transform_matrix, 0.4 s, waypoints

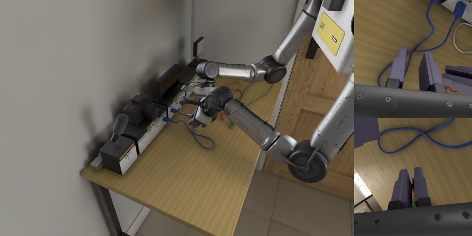R 455 -13 864, -2 51 -86, 69 -61 -39, 8. L 489 79 885, 50 -28 -82, -12 -96 25, 23. Base. Camera 413 824 1493, 15 -77 -62, -98 -17 -2
right matrix: 0.725 0.688 -0.025 0.455 0.600 -0.614 0.514 -0.013 0.338 -0.387 -0.858 0.864; gripper: 0.008
left matrix: 0.858 -0.118 0.500 0.489 0.030 -0.960 -0.278 0.079 0.513 0.254 -0.820 0.885; gripper: 0.023
base: 0.000 0.000 0.000

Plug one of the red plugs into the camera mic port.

right matrix: 0.881 0.471 -0.030 0.475 0.368 -0.646 0.669 -0.002 0.296 -0.601 -0.742 0.869; gripper: 0.000
left matrix: 0.858 -0.069 0.510 0.479 0.111 -0.943 -0.314 0.065 0.502 0.326 -0.801 0.887
